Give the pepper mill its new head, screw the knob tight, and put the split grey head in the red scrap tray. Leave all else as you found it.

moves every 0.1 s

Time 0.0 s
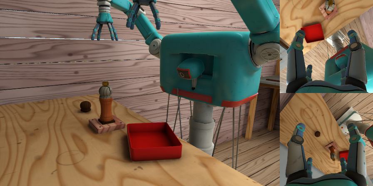C513 R458492531501600500565500424126t500427623i572500623m500572623r428500623e497451590 L507481449500600500435500576126t500573623i573500623m500427623r427500623e568443412

R501499500 L501499500
B500500496
B500500484
B500500467
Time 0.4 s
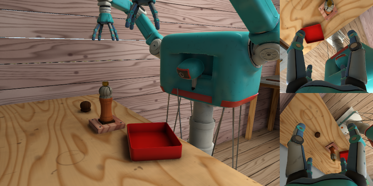C513 R459492534501600500563500422126t500427623i572500623m500572623r428500623e499451591 L506481451500600501437499578126t500573623i573500623m500427623r427500623e567443412

R501498503 L501498503 B500499453
R501499503 B500498444
B500496435
L499500500 B500495429
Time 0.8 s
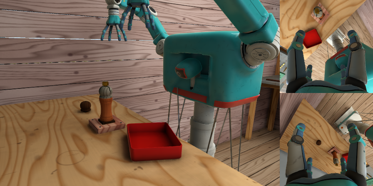C513 R469492555501600500548500412126t500427623i572500623m500572623r428500623e516451603 L501481464500600500452500588126t500573623i573500623m500427623r427500623e554443415

R501498501 L501499501 B501493430
B501491436
B500489445
B500488456
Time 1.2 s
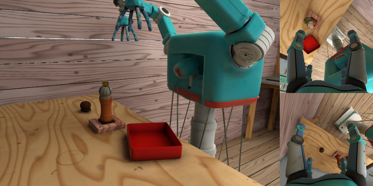C513 R481492572501600500533500406126t500427623i572500623m500572623r428500623e539451612 L497481477500600500467500594126t500573623i573500623m500427623r427500623e540443421

B500486467
R499499499 B500485483
L499499499
R501498499
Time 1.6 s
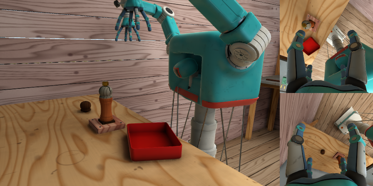C513 R486492577501600500527500404126t500427623i572500623m500572623r428500623e546451614 L497481482500600500473500596126t500573623i573500623m500427623r427500623e536443423

L503498499
hold
hold
hold
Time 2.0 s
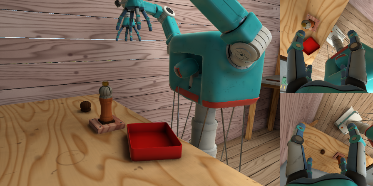C513 R486492577501600500527500404126t500427623i572500623m500572623r428500623e547451614 L497481482500600500473500596126t500573623i573500623m500427623r427500623e536443423

L501499501
hold
R501499500
B500500500
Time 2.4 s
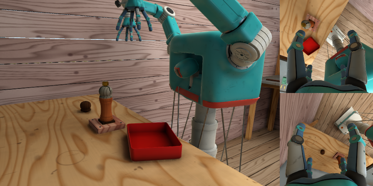C513 R487492577501600500527500404126t500427623i572500623m500572623r428500623e547451614 L497481482500600500473500596126t500573623i573500623m500427623r427500623e536443423

hold
R503498502499501500500
R499500502498502500500
R495503502497502500500e498509508 L497500498
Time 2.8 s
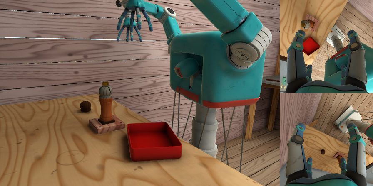C513 R487492578501600498524498403126t500427623i572500623m500572623r428500623e549451615 L497481482500600500474500596126t500573623i573500623m500427623r427500623e536443424

R497503504496503501500e497513511
R499504506495505501500e496516512 L503498500
R498506505494505500500e494519514
R496508502493505500500e491523514
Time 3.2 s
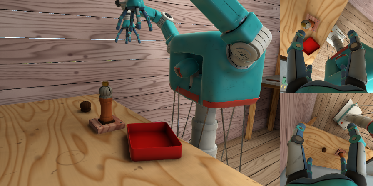C513 R485494579500600491519491402126t500427623i572500623m500572623r428500623e545458620 L498481482500600500473500596126t500573623i573500623m500427623r427500623e536443423

R494509500493505499500e487525514 L500499501
R493510497494504498500e483526512
R492510492494504498500e480525509
R491511487494503498500e477523506 L501499501
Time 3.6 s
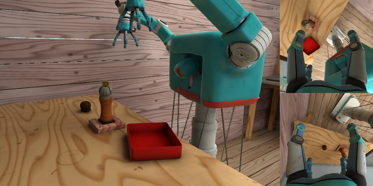C513 R481499577502598481512481403126t500427623i572500623m500572623r428500623e538470625 L497481482500600500473500596126t500573623i573500623m500427623r427500623e536443423

R489510482496501497500
R488509476498500497500e468518497
R488507472499499498500e466514492
R490504469500498498500e466509488
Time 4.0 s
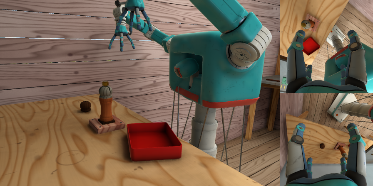C513 R476504565506597477512477403126t500427623i572500623m500572623r428500623e524478623 L497481482500600500473500596126t500573623i573500623m500427623r427500623e536443423

R492501467502497499500e466504484
R493499466504497500500e467500481
R495498467505497500500e469497479
R496496468506498501500e473493478
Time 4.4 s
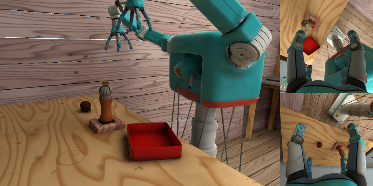C513 R473504552508598483516482403126t500427623i572500623m500572623r428500623e510478615 L497481482500600500473500596126t500573623i573500623m500427623r427500623e536443423

R498495471507498503500e477490478
R500494474507498503500e481489479
R501494477506498503500e485488480
R501495481506499503500e488489482
